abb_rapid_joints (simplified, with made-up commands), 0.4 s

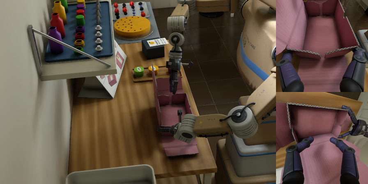R joints 85 24 -90 97 -59 -5 69, 428 -43 140, 15 47 -87, -6 88 47, 46, tips 0 -32 146, 0 30 147. L joints 58 32 -77 65 -50 28 116, 434 109 40, -1 -81 -59, -100 2 0, 126, tips 0 87 137, 0 -84 139. Torso joints 528. Base. Camera 660 1454 1237, -4 -81 -59, -99 9 -6
T_ROB_R: MoveAbsJ [85.4,23.7,-89.8,97.2,-58.7,-5.2,69.1], v10, fine, tool0;
T_ROB_R: g_MoveTo 45.5;
T_ROB_R: Set_thumb [0.0,-31.7,145.9];
T_ROB_R: Set_index [0.0,30.4,146.7];
T_ROB_L: MoveAbsJ [58.4,32.2,-77.1,64.6,-49.9,27.5,116.1], v10, fine, tool0;
T_ROB_L: g_MoveTo 126.1;
T_ROB_L: Set_thumb [0.0,86.7,137.4];
T_ROB_L: Set_index [0.0,-84.3,139.0];
Set_torso [527.5];
Set_base [0.0,0.0,0.0];

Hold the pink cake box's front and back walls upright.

T_ROB_R: MoveAbsJ [82.4,47.5,-87.1,104.7,-51.7,6.5,54.0], v300, fine, tool0;
T_ROB_R: g_MoveTo 45.8;
T_ROB_R: Set_thumb [0.0,-32.0,145.8];
T_ROB_R: Set_index [0.0,30.7,146.8];
T_ROB_L: MoveAbsJ [58.3,32.0,-77.2,64.3,-49.8,27.6,115.9], v10, fine, tool0;
T_ROB_L: Set_thumb [0.0,81.2,140.8];
T_ROB_L: Set_index [0.0,-76.7,143.2];
Set_base [0.0,0.1,0.0];
